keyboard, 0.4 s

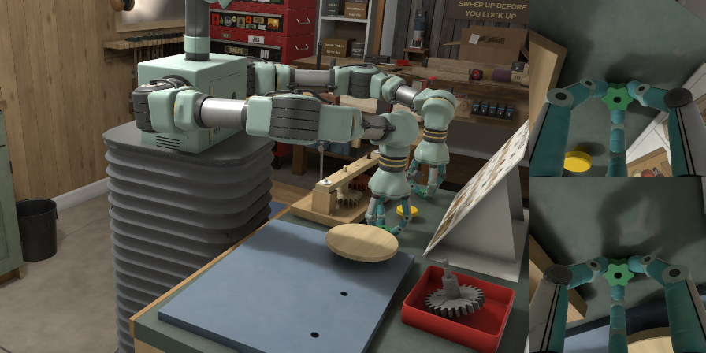R 301 544 1125, 0 100 0, 7 0 -100, 26, tips 0 -21 147, 19 11 147, -19 11 147. L 468 544 1364, 0 100 0, 91 0 43, 24, tips 0 20 146, 17 -10 146, -17 -10 146. Base. Camera 565, 1 35 94, 100 -4 0

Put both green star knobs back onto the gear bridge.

R> a2 r11 w2 q2 x19 thumb 0 24 -16 index -29 -16 -24 middle 29 -17 -25 L> a2 r11 w1 q2 x16 thumb 0 -12 -9 index -13 7 -14 middle 13 8 -14
